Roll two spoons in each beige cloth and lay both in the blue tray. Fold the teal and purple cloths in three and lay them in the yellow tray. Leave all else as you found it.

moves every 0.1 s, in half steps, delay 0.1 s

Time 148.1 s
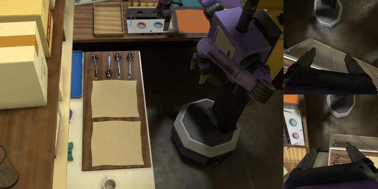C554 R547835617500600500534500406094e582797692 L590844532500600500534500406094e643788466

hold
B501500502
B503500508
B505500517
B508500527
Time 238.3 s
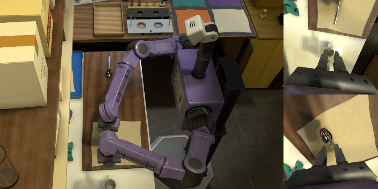C554 R478875460500600500595500469028e510799536 L480851405500600500600500505022e560800378

R498484562500554500500
R496486566500554500500
R496486572500554498500
R497486576500554498500e506458558
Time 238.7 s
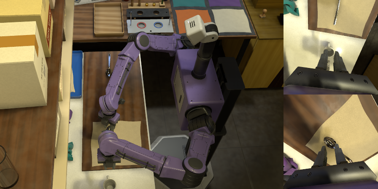C554 R477872469500600500582500443028e511792543 L480851405500600500600500505022e560800378

R497488582500554498500e508458562
R497490584502554500500e510460562
R495492588502554500500
R496492592502554500500
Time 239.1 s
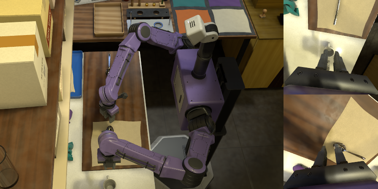C554 R477871482500600500562500422028e513785553 L480851405500600500600500505022e560800378

R496492596500554500500
R496494598500554498500
R496494598500554498500
R496496600500554498500e526470563
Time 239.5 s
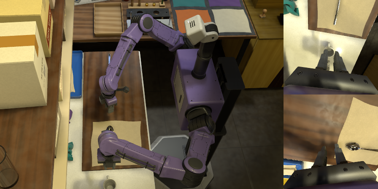C554 R476870496500600500537500407028e516779563 L480851405500600500600500505022e560800378

R494496603502554500500e528472562
R494498605502554500500
R494500605502554500500
R496502604500554500500
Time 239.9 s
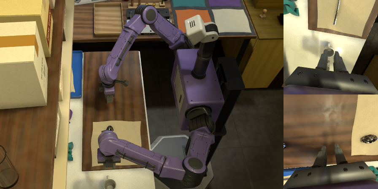C554 R475869512500600500509500400028e521775572 L480851405500600500600500505022e560799378

R496502602500552500500
R496502602500552500500e533484552
R496504602502552500500e531488548
R496504600502554500500
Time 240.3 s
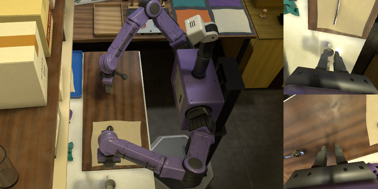C554 R474870528500600500481500402028e526772580 L480851405500600500600500505022e560800378

R496506598502554500500
R496506596500554500500
R496508592500554500500
R496510590500554500500
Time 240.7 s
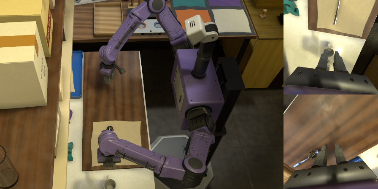C554 R474870543500600500454500411028e531770586 L480851405500600500600500505022e560800378

R495510586500554500500e520496525
R495510582502554500500e517498521
R497512578502554498500e515498517
R497512574502554500500
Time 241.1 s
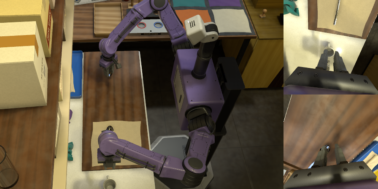C554 R473872556500600500430500428028e534769590 L480851405500600500600500505022e560800378

R496514568500554500500
R498516564500554500500
R498516558500554500500
R497516552500554500500
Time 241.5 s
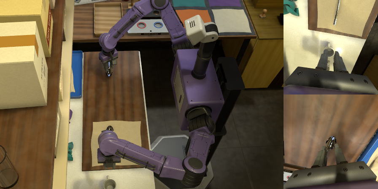C554 R472874567500600500413500451028e535769590 L480851405500600500600500505022e560800378

R497518546502554500500e496498494
R498520538502554500500
R500520530502554500500
R499522524500550500500
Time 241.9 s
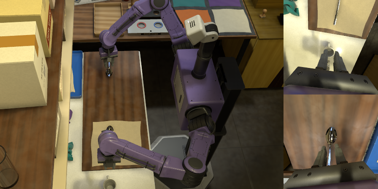C554 R472877574500600500402500479028e534769589 L480851405500600500600500505022e560799378

R499526516500538500500
R500530508
R500534504
R500532500
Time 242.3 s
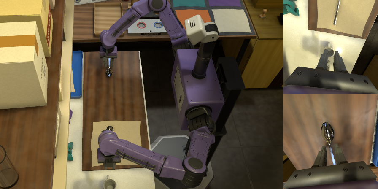C554 R472881576500600500400500498028e532769587 L480851405500600500600500505022e560799378

R500524500
R500514500
hold
R500502500500500500497
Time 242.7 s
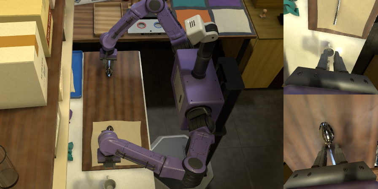C554 R472885576500600500400500499028e530770586 L480851405500600500600500505022e560799378

hold
R500500500500500500497
hold
R500500500500500500497
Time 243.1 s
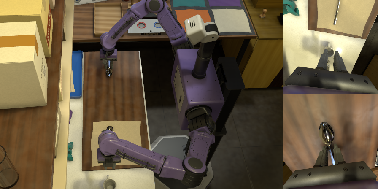C554 R472885576500600500400500499022e530771586 L480851405500600500600500505022e560799378

hold
R500500500500500500497
hold
R500500500500500500497
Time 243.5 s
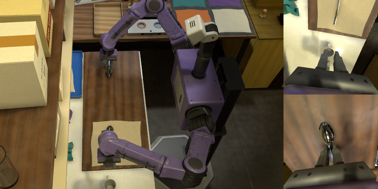C554 R472885576500600500400500499016e530771586 L480851405500600500600500505022e560799378

hold
R500498500500500500497
hold
R500498500500500500497
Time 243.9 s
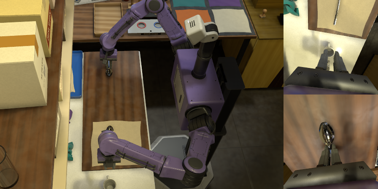C554 R472885576501600500400501499010e530771586 L480851405500600500600500505022e560799378

hold
R500500500500500500497
hold
hold
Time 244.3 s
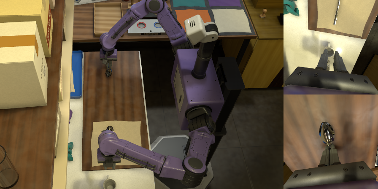C554 R472885576501600500400501499005e530771586 L480851405500600500600500505022e560799378

R500490500500500500507
R500478500
R500468500
R502466500500496500500
R502468496500484500500e521492515
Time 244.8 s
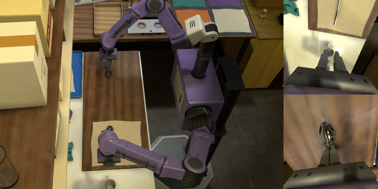C554 R472882576500600500400500499006e532769586 L480851405500600500600500505022e560799378

R501472490500468500500
R501474482500456500500
R501476476500448500500
R502478466500446500500
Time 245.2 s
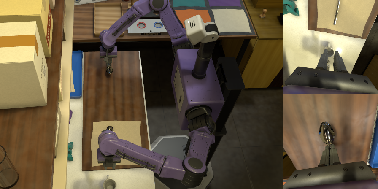C554 R472878575500600500401500483006e535768589 L480851405500600500600500505022e560800378

R504480460500446500500
R503480452500446500500e503502510
R503482446498446500500
R502482440498446500500
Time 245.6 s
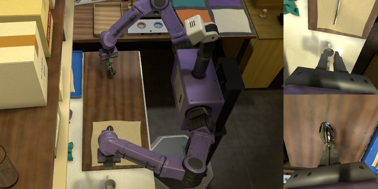C554 R472874568500600500411500455006e535769590 L480851405500600500600500505022e560799378

R504484436498446500500
R504484430500448500500
R505486426500448500500
R505488422500446500500e481508487
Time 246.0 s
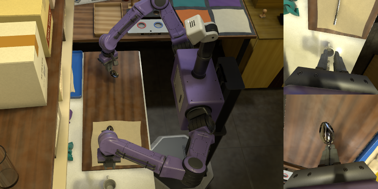C554 R473872559500600500427500432006e534769589 L480851405500600500600500505022e560799378

R505490418500446500500e479510485
R505490414500446500500
R504490410498446500500
R504492406498446500500
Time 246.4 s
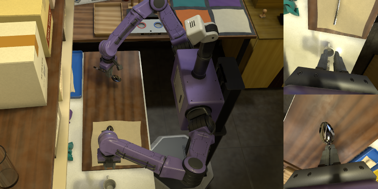C554 R473870546500600501449501414006e531770586 L480851405500600500600500505022e560800378

R504492404498446500500
R506494401500446500500e466514462
R506496399500446500500
R506496399500446500500
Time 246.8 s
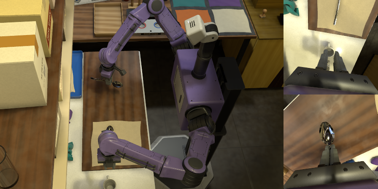C554 R474869531500600501476501403006e526772580 L480851405500600500600500505022e560800378

R506498397498446500500
R506498397498446500500
R506500397498446500500
R506500397498448500500e467528446
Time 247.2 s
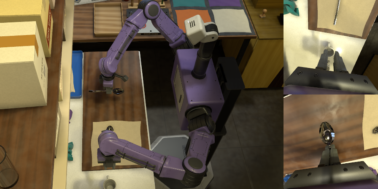C554 R475869515500600500505500400006e521775571 L480851405500600500600500505022e560799378

R506502397498448500500e467532446
R506502399498448500500e468534444
R506502401500446500500e472534440
R506504403500446500500e474536439
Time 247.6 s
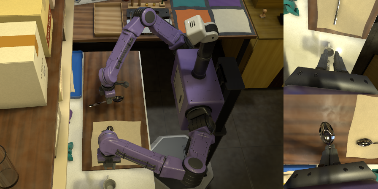C554 R475869500500600500533500406006e516779563 L480851405500600500600500505022e560800378

R506504405500446500500
R506506407498446500500
R505508412498446500500
R505508416498446500500
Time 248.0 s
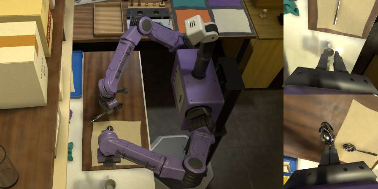C554 R476870485501600500559500419006e512785553 L480851405500600500600500505022e560800378

R505508418498446500500
R505510424498446500500
R504510428500446500500
R504512432500446502500e491548450
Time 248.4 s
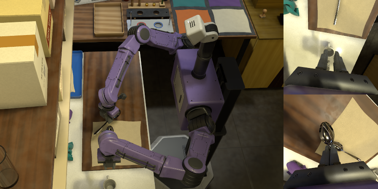C554 R477871473501600500579499439006e511792544 L480851405500600500600500505022e560800378

R504512438500446502500
R504512442498448502500
R503514448498448500500
R503514454498446500500
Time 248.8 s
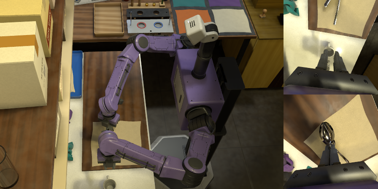C554 R477873463500600500593500464006e510799537 L480851405500600500600500505022e560799378

R502516460500446500500
R502516468500446500500
R501518476500450500500
R501516484498462500500
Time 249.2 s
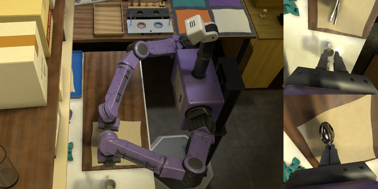C554 R478876457500600500600500492006e510805532 L480851405500600500600500505022e560799378

R502518492
R500518498
R500522500
R500522500
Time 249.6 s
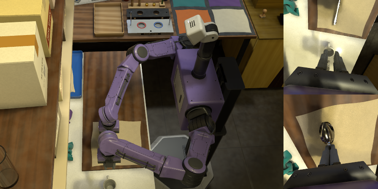C554 R478878455501600500600500505006e510807531 L480851405500600500600500505022e560799378

R500518500
R500512500
hold
hold
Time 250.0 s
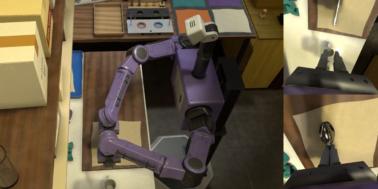C554 R478881455501600500600499505006e510808531 L480851405500600500600500505022e560799378

hold
hold
R500500500502500500510
R500500500502500500509
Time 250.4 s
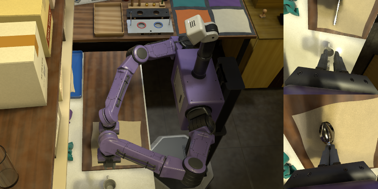C554 R478881455501600500600499505007e510808530 L480851405500600500600500505022e560799378

R500502500
hold
R500500502500500500509
R500500502
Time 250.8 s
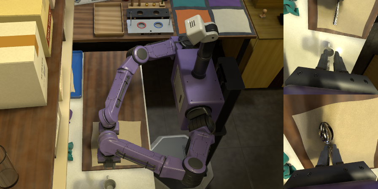C554 R478882455501600500600499505015e510808530 L480851405500600500600500505022e560799378

hold
hold
hold
hold
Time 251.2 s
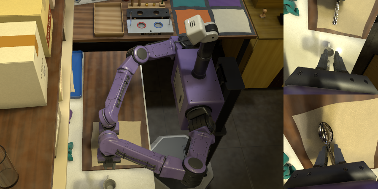C554 R478882455501600500600499505024e510808530 L480851405500600500600500505022e560799378

hold
hold
R500494500 L494500506
R498488502e498500506 L489504515
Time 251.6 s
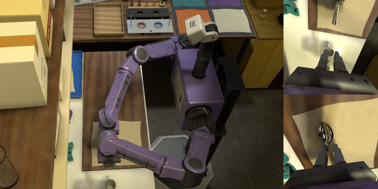C554 R478882455501600500600499505024e510808530 L480851405500600500600500505022e560799378

R494478506 L478508527
R487470515 L468514538
R476466526 L457522551
R464468538 L452534559
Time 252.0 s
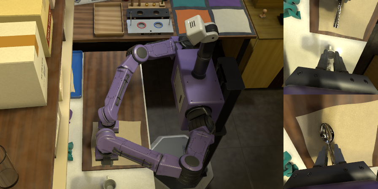C554 R476878457500600500600500505024e509807532 L476852410500600500600500505022e555798381

R455476547 L448548563
R449486553 L446562563
R445496555 L450576559
R443506558 L455586553
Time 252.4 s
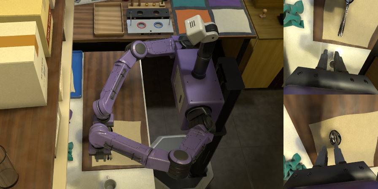C554 R469875464501600500600499505024e507805537 L468861419500600499600500505022e545799386

R447518553 L463590542
R453526549e484520531 L470590532
R462534538e486526525 L479584523
R472536528 L485574517
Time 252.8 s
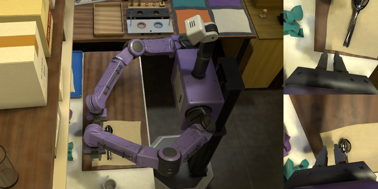C554 R461878472501600500600499505024e505808542 L463874425500600499600500505022e537803390

R483534517 L491558511
R491528509500500502500 L494542506
R498518504 L498526502
hold
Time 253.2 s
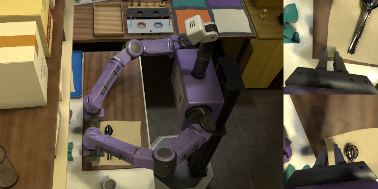C554 R459883474500600500600500505024e504811543 L462882426500600500600500505022e535806391

hold
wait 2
R500502500 L500502500
R500506500 L500506500
R502512500 L500510500
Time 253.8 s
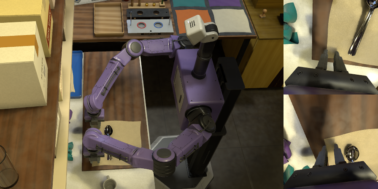C554 R459883474500600500600500505024e504811543 L462883426500600500600500505022e535807391

R502514500 L500514500
R502514500 L500514500
R502512500500500500496 L500512500500500500497
R504508500 L502508500
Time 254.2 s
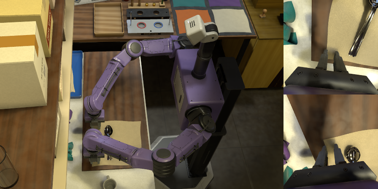C554 R459885474500600500600500505024e504811543 L462885426500600500600500505021e534808391

R506506502500500500496 L504504502500500500496
R506506502 L506504502
R506506500500500498496 L506504500500500500497
R506506500 L506504500
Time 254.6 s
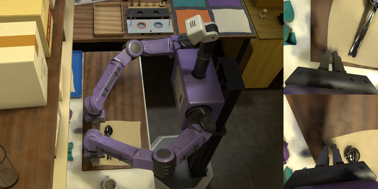C554 R460885474500600500600500505012e504811543 L462885426500600500600500505012e535808390

R508506500500500498497 L506504500500500500497
R508506500 L506504500
R508506500500500500497 L506504500500500500497
R508506502 L506504500
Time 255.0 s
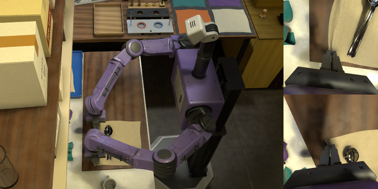C554 R461885474500600500600500505002e504811543 L463885426499600500600501505002e535808390

R506506502500500500505 L506504500500500498505
hold
hold
hold
